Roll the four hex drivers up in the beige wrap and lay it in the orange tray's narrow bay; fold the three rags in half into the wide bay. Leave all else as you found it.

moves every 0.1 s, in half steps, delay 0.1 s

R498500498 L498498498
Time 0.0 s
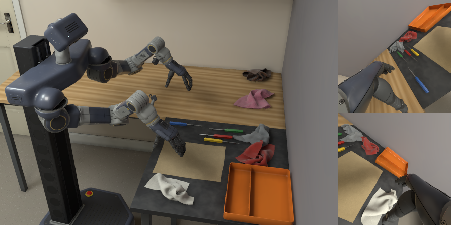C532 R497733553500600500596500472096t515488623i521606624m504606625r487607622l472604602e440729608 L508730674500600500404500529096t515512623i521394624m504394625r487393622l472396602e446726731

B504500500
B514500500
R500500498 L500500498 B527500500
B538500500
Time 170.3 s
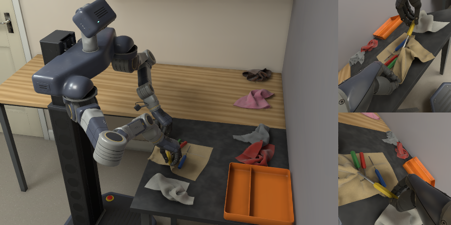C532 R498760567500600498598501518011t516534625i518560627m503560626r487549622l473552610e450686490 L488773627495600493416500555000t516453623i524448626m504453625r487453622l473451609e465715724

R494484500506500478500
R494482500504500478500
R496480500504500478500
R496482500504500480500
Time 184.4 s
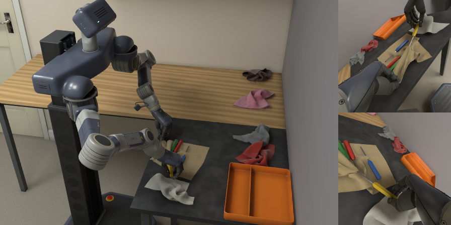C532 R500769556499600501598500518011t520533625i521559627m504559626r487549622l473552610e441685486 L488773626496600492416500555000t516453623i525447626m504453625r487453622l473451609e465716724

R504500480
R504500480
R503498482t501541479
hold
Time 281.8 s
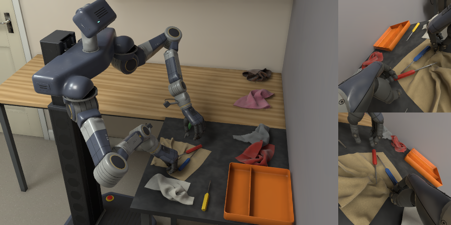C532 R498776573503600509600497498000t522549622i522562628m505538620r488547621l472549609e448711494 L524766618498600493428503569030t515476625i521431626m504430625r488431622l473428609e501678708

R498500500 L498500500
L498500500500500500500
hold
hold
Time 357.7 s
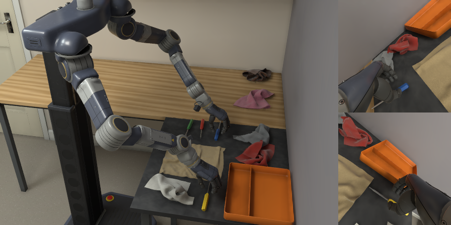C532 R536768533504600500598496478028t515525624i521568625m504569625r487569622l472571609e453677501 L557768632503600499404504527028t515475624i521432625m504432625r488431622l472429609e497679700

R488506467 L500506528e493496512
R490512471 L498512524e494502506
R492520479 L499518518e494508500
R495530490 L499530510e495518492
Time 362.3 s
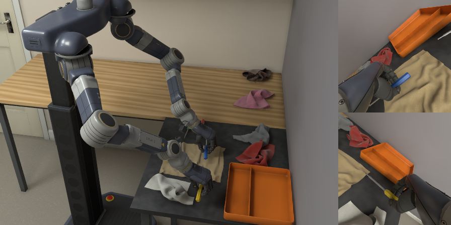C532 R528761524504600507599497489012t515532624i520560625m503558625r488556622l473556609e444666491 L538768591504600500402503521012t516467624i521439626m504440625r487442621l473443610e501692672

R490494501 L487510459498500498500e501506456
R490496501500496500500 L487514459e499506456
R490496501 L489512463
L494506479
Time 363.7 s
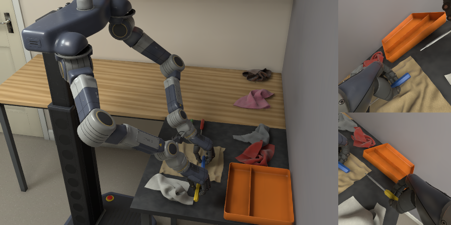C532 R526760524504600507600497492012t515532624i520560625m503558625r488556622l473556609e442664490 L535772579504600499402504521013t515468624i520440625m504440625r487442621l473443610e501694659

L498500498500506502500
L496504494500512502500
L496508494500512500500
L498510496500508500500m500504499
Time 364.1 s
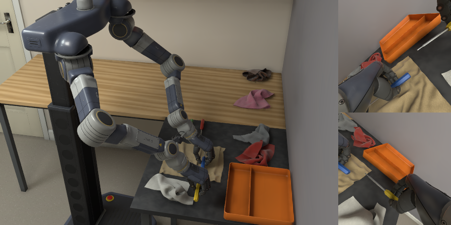C532 R526760524504600507600497492012t515532624i520560625m503559625r488556622l473556609e442664490 L535773577503600499404503527013t515468624i520440625m504440625r487442621l473443610e501694659

L498512498
L498514502
L498510502
hold
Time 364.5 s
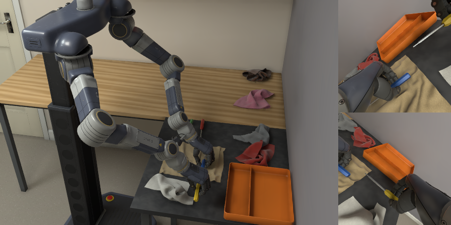C532 R526760524504600507600497492012t515532624i520560625m503558625r488556622l473556609e442664490 L535776577503600499404503529013t515467624i520440625m504440625r487442621l473443610e501695658

Lt502480493m500506498l500501500
hold
Lr500501500
Lt501486495i500507497m500502498r500499500l499497500
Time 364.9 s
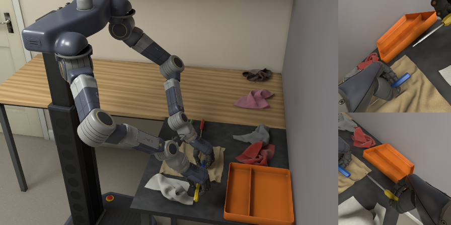C532 R526760524504600507600497492012t515532624i520560625m503559625r488556622l473556609e442664490 L535776577503600499404503529012t516467624i520440625m504440625r487442621l473444610e500695658

Lt500497499i500499499m500496499r500494500l499491500
Lt499505500i500494500m500493500l500491500
Lt499507500i500494500m500494500r500492500l501491500
Lt499508500l501494500
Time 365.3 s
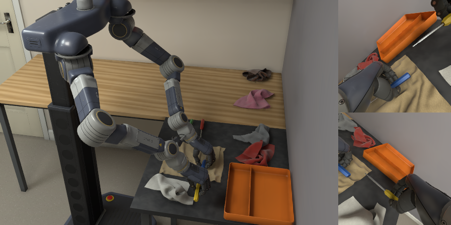C532 R526760524504600507600497492012t515532624i520560625m503559625r488556622l473556609e442664490 L535776577503600499404503529019t515469624i521435625m504435625r487436621l472435610e500695658

Lt500503500
hold
Li500501500
hold
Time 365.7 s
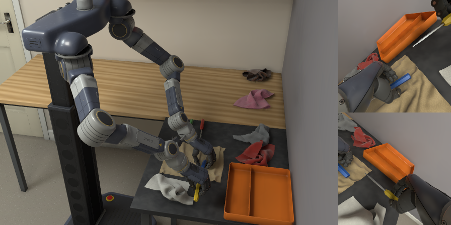C532 R526760524504600507600497492012t515532624i520560625m503559625r488556622l473556609e442664490 L535776577503600499404503529027t515474624i521432625m504433625r487432621l473430610e500695658

hold
L500476504t500501500i500499500m500499500l500499500
L500456506e515484513
L501464512
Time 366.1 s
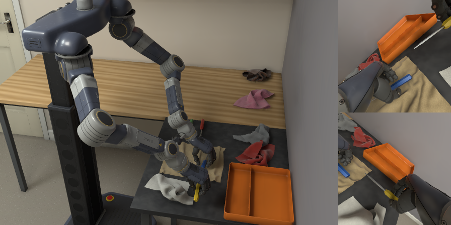C532 R526760524504600507600497492012t515532624i520560625m503559625r488556622l473556609e442664490 L535772577503600499404503529027t515474624i521432625m504432625r487432621l473430610e501694659

L500482522
L503488538
L506492555
L507494569e493492564
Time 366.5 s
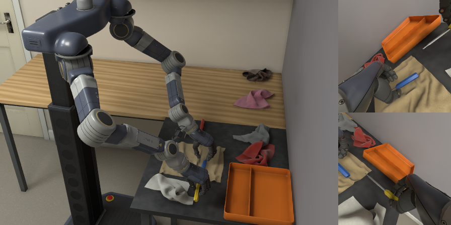C532 R526760524504600507600497492012t515532624i520560625m503559625r488556622l473556609e442664490 L536768583503600499404503529028t515475624i521432625m504432625r487432621l473429610e502693665

L508494579e493486570
L509494587e488484575
L507496589e482482577
L507496589e480478573
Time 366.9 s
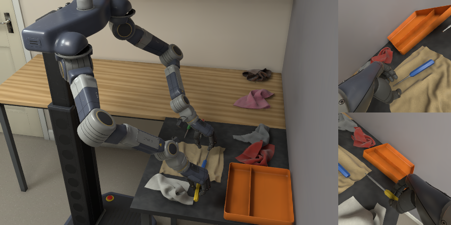C532 R526760524504600507600497492012t515532624i520560625m503559625r488556622l473556609e442664490 L538767601503600499404504529028t515475624i521432625m504432625r487432621l473429610e500690681

R498498502 L507496589e479476569
L506498583e479476563
L504498577e480474555
L505498571e480474547
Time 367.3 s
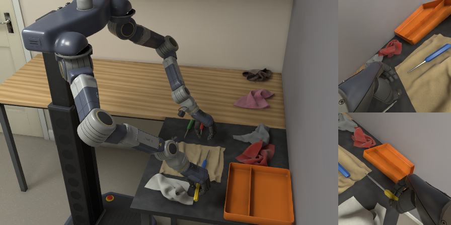C532 R526760524504600507600497492012t515532624i520560625m503558625r488556622l473556609e442664490 L539767619503600499404504529028t515475624i521432625m504432625r487432621l473429610e494686697

L503500564e481476541
L501502560e481478537
L501502560e481478535
L500502558
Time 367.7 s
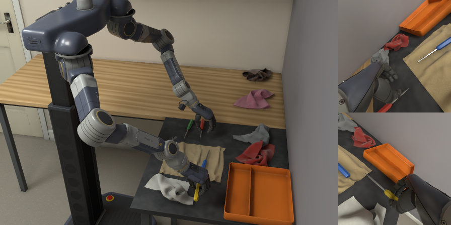C532 R526760524504600507600497492012t515532624i520560625m503559625r488556622l473556609e442664490 L540767632503600499404504529028t515475624i521432625m504432625r487432621l473429610e489680707

L500502558
L498502556
Rt498518494m501494497r500496498 L498504554
L498502532
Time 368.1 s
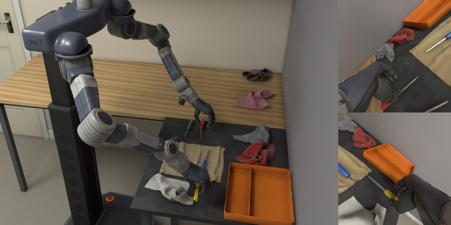C532 R526760524504600507600497492012t515532624i520560625m503558625r488556622l473556609e442664490 L540768646503600499404503529028t515475624i521432625m504432625r487432621l473429610e484676714

L499500512
Rr500498499
hold
hold
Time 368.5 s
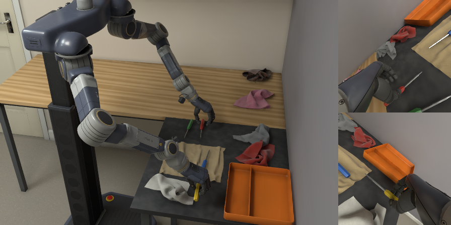C532 R526760524504600507600497492012t515532624i520560625m504558625r487556622l473556609e442664490 L540768649503600499404503529028t515475624i521432625m504432625r487432621l473429610e482675716

L498498500
L498498498
hold
hold
hold
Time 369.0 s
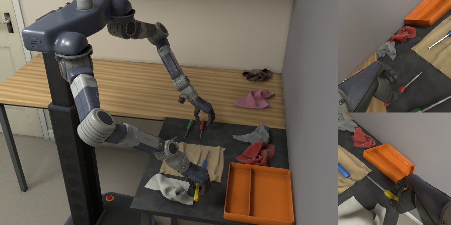C532 R526760524504600507600497492013t514532624i520560625m504558625r487556622l473556609e442664490 L540768648503600499404503529028t515475624i521432625m504432625r487432621l473429610e482675716

L495504518500486500500
L489510533500476500500e471520506
L490512531500478500500
L492514521500486500500
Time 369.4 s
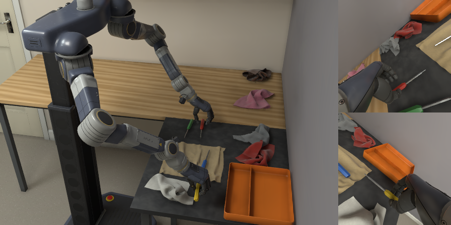C532 R526760524504600507600497492013t514532624i520560625m504558625r487556622l473556609e442664490 L539769653503600499402503518028t515475624i521432625m504432625r487432621l473429610e478677716

L497518512500492500500
L498520504
L500522500
L498522500
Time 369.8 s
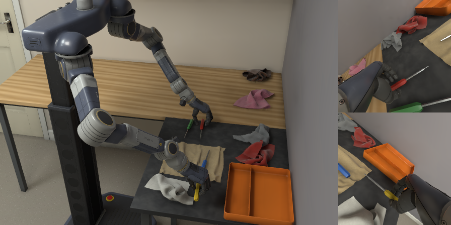C532 R526760524504600507600497492013t514532624i520560625m504558625r487556622l473556609e443664490 L539774655503600499401503513028t515475624i521432625m504432625r487432621l473429610e475681716

L498512500
hold
hold
Lt500497500i500504500m500504500r500503500l500504500
Li500505500r500504500
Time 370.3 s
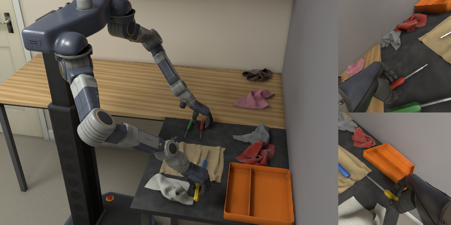C532 R526760524504600507600497492013t514532624i520560625m504558625r487556622l473556609e442664490 L539776655503600499401503513028t515475624i521432625m504432625r487432621l473429610e474683715

Lt500497500i500505500m500504500r500504500l500505500
Lt500497500i500505500m500505500r500504500l500505500
Li500505500r500504500l500506500
Lt500497500i500505500m500505500r500504500l500506500
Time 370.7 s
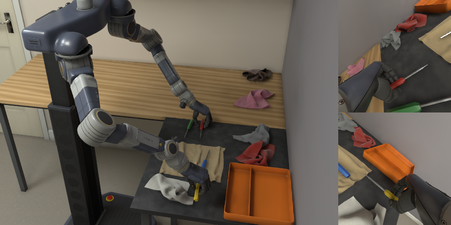C532 R526760524504600507600497492013t514532624i520560625m504558625r487556622l473556609e443664490 L539776655503600499401503513019t515471624i521438625m504437625r487436621l473435610e474683715

Lt500500501i500505500m500505500r500504500l500506500
Li500501500m501500500r500505500
Lt501493498i500503498m500500499r500506500
Lt501485496i500506498m500501499r500504500
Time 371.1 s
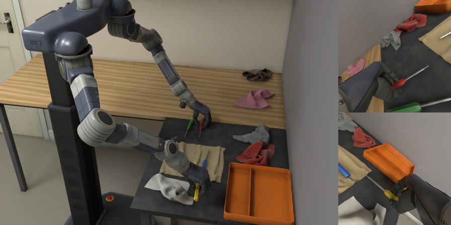C532 R526760524504600507600497492013t514532624i520560625m504558625r487556622l473556609e442664490 L539776655503600499401503513016t515472625i521442626m504441626r487442621l473443610e474683715

Lt501482494i500508497m500504498r501502499
Li500510497r501503499
Lt500483495i499512496m500505499l500502500
Lt500484495r500503499
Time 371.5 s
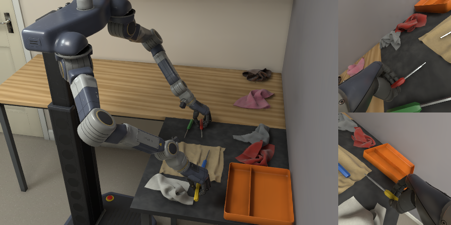C532 R526760524504600507600497492013t514532624i520560625m504558625r487556622l473556609e443664490 L539776655503600499401503513013t516469624i521441626m504442625r488443622l473444610e474683715

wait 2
L498478502
L498460500500502498500
L497466492500502496500
L495482482499502492500e496504498
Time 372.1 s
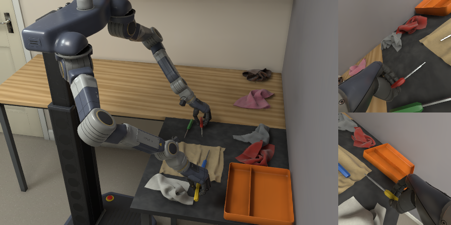C532 R526760524504600507600497492013t514532624i520560625m504558625r487556622l473556609e443664490 L539772655504600500401504514013t516469624i521441626m504442625r487444622l473445610e475681716

L493492465497504488500e487524489
L492494451497506486500
L491492437497506482500
L489494429496506480500
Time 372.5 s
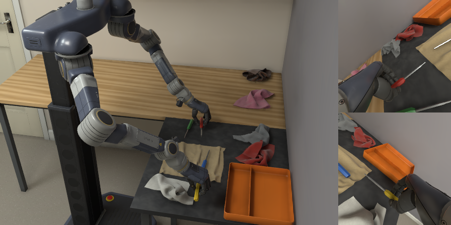C532 R526760524504600507600497492013t514532624i520560625m504558625r487556622l473556609e442664490 L538769647512599498402512516013t516469624i521441626m504442625r487444622l473445610e472685714

L488496421496506478500
L486496417496506478500e480556452
L486498417496506480500t499483495i500511496
L488498419495506484500
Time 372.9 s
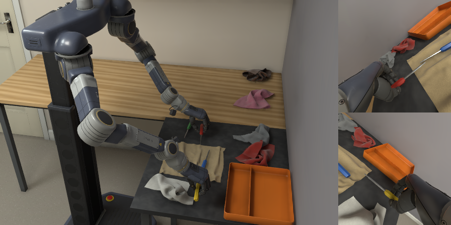C532 R525760524504600507600497492013t514532624i520560625m504558625r487556622l473556609e443664490 L537768630527596494406528520013t516469624i521441626m504442625r487444622l473445610e466698705

L490498425497504488500
L489500431499502492500
L493502439
L492504443
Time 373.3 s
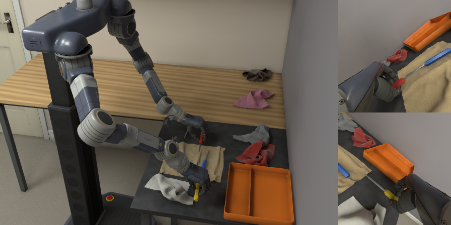C532 R526760524504600507600497492013t514532624i520560625m504558625r487556622l473556609e443664490 L535768613536593491410537522013t515469624i521442626m504442625r487444622l473445610e464707694

L492508445
L494510447
L494514449
L491514455
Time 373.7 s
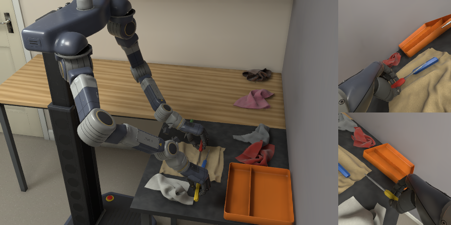C532 R526760524504600507600497492013t514532624i520560625m504558625r487556622l473556609e442664490 L534770600536593491410537522013t515469624i521442626m504442625r487444622l473445610e461713682

L492510473
hold
Rt499519494i500490497m500495498r500497498
hold
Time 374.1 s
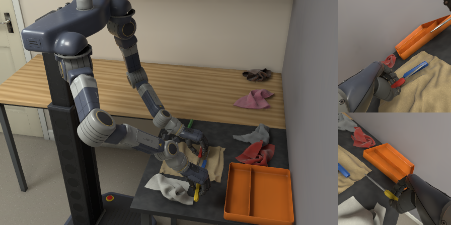C532 R525760524504600507600497492013t514532624i520560625m504558625r487556622l473556609e442664490 L533772594536593492410537523013t515469624i521442626m504442625r487444622l473445610e457716674

hold
hold
Rr501498499 Lt498483495m501504498
L498498504
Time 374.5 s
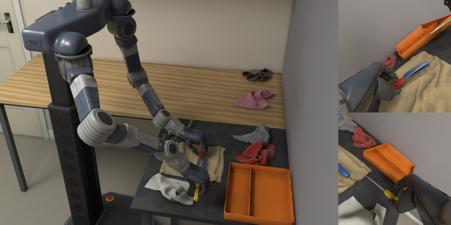C532 R526760524504600507600497492013t514532624i521560625m504559625r486556621l473556609e443664490 L533772594536593491410537522013t515469624i521442626m504442625r487444622l473445610e457716674

hold
hold
hold
L500502500
L504506500
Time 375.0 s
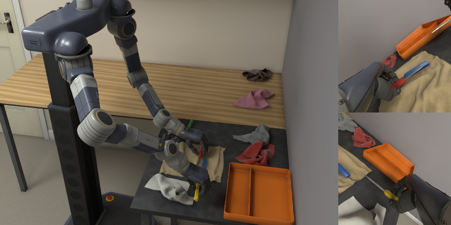C532 R526760524504600507600497492013t514532624i521560625m504559625r487557621l473556609e442664490 L533772594536593491410537522013t515470624i521442626m504442625r487443622l473445610e458716675

L504508500
L502506500t502481494i499511496m500505498l500501500
L502506502
L502506502
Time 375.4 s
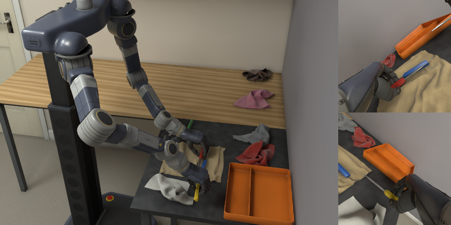C532 R526760524504600507600497492013t514532624i521560625m504559625r487557621l473556609e442664490 L534774594536593491410537522013t515470624i521442626m504442625r487443622l473445610e457716673

L500504502
hold
hold
Lt501484495i499510497m500504498r500501499l499499500
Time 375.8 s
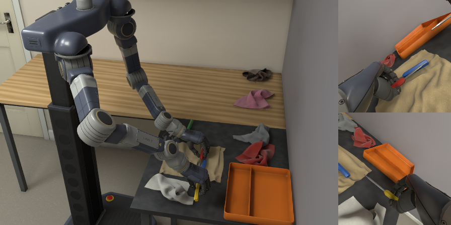C532 R525760524504600507600497492013t514532624i521560625m504559625r487557621l473556609e443664490 L535775594536593491410537522012t516469624i521441626m504442625r487444622l473446610e457716672

L498500502t500492497i500503498m500499499r500497500l499494500
Lt499500499i500495499m500494500r500495500l500491500
Lt499504500i500493499m500493500r500495500l500490500
Li500494500m500493500r500492500l500493500
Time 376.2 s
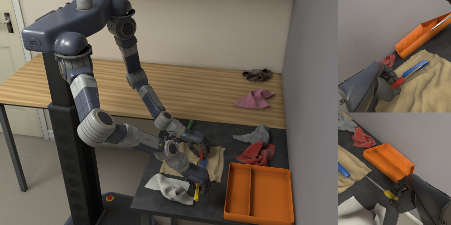C532 R526760524504600507600497492013t514532624i521560625m504559625r487557621l473556609e443664490 L534775594536593491410537522016t515469624i521438625m504438625r487440622l472439610e457716672

Rt500519494r500499500 Lt499505501m500497500l500494500
Lr500496500
Lt500505501
Lt500505501
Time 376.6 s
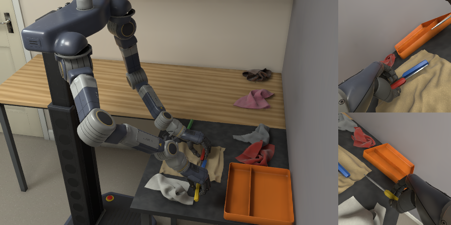C532 R525760524504600507600497492013t515532624i521560626m504559625r487557622l473556609e443664490 L534775594536593491410537522023t515471624i521433625m504433625r487433622l472432610e457716672

hold
Lt500505501i500501500
L496488504498502500500t500506501i500499500m500499500r500499500l500499500
L489468507t500507501
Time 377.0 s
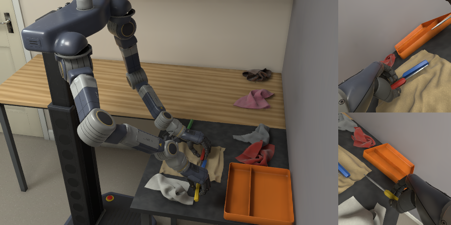C532 R525760524504600507600497492013t515532624i521560626m504559625r487557622l473556609e443664490 L534774594536593491410537523024t515473624i521434625m504433625r487433622l472432610e457716672

L485462513500500500500t500502500i500499500
L481476519502500504500t500498500
L482488529501502508500
L483492541503502512500t500497500
